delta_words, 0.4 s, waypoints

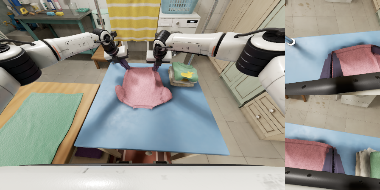R 90 404 545, 2 88 47, 100 0 -4, 3. L -104 404 557, 30 88 36, 95 -28 -10, 4. Base. Head 0 52. Camera 1228, 0 79 61, 100 0 0

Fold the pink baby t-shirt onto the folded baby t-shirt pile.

R right 15 down 1 tipnear 3 ccw 2 tipleft 9 close 3 L right 1 down 1 tipaway 1 ccw 2 tipleft 6 open 2 B500500500
